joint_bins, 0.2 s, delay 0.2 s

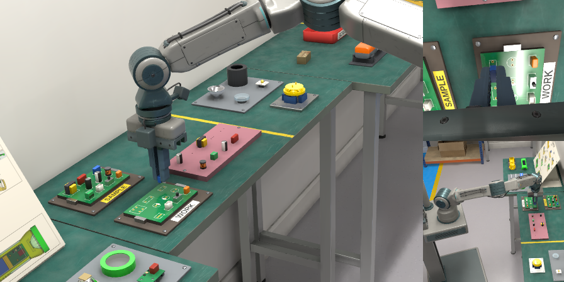R joints -151 -71 -120 69 -61 71 -45, 706 -12 47, 1 0 -100, -96 26 -1, 7. Torso joints 512. Camera 228 1155 700, 27 -86 -42, -96 -27 -7

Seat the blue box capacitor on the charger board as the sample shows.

128 128 128 128 128 128 128 0 128
